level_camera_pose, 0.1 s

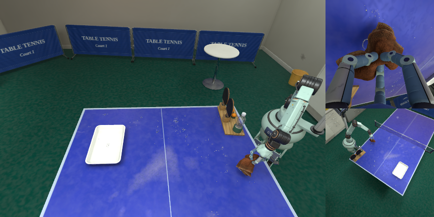R 637 1032 693, -31 95 -3, -95 -31 8, 7, tips 0 -13 144, 9 4 143, -10 7 144. Base. Camera 1178, 2 65 76, 100 -3 0
R659758423469595497405469508007t500500500i500500500m500500500 B500500500

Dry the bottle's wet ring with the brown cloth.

R656760430467595502406467510014t500520487i475487481m526484479
